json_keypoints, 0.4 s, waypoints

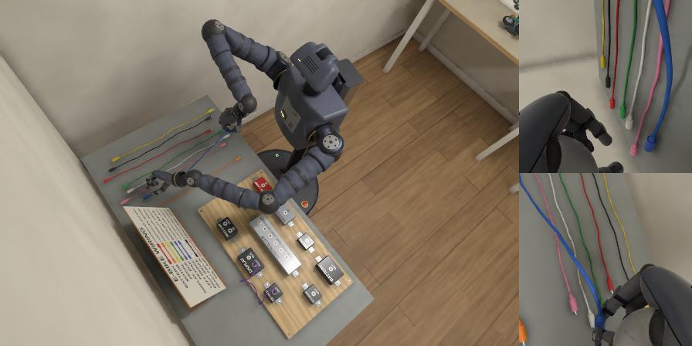R 357 -72 168, -24 9 -97, 74 -63 -24, 0, tips 14 39 123, 17 60 127, 6 45 63, -10 42 56, -20 38 54. L 765 14 69, 82 15 -56, -19 98 -2, 10, tips 15 -29 124, 15 -65 125, 6 -43 74, -10 -40 66, -21 -39 59. Base. Camera 758 652 1448, -29 -34 -89, -89 44 12
{"right": {"points": [386.3, -82.9, 284.0, 349.9, -65.6, 170.5, 364.6, -78.2, 165.6], "thumb": [14.2, 38.5, 123.3], "index": [16.8, 59.6, 126.7], "middle": [6.4, 45.1, 63.2], "ring": [-9.7, 42.2, 56.1], "little": [-20.3, 38.0, 53.9]}, "left": {"points": [667.1, -3.4, 135.8, 762.1, 29.1, 68.3, 767.8, -0.5, 68.8], "thumb": [15.2, -28.9, 124.1], "index": [15.3, -64.9, 125.4], "middle": [5.8, -43.3, 74.1], "ring": [-9.9, -40.3, 65.9], "little": [-21.0, -39.0, 59.4]}, "base": [0.0, 0.0, 0.000]}

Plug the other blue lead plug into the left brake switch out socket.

{"right": {"points": [382.5, -87.7, 295.4, 350.4, -65.6, 181.4, 366.3, -77.6, 176.4], "thumb": [18.2, 63.1, 112.0], "index": [19.7, 36.0, 117.2], "middle": [6.4, 45.2, 63.1], "ring": [-9.9, 41.7, 56.1], "little": [-19.8, 38.4, 54.5]}, "left": {"points": [681.0, -8.5, 117.3, 776.2, 23.7, 50.0, 781.8, -5.8, 50.6], "thumb": [15.3, -28.9, 124.1], "index": [15.6, -65.4, 125.2], "middle": [5.7, -43.4, 74.3], "ring": [-10.0, -40.4, 66.1], "little": [-21.4, -39.0, 58.8]}}
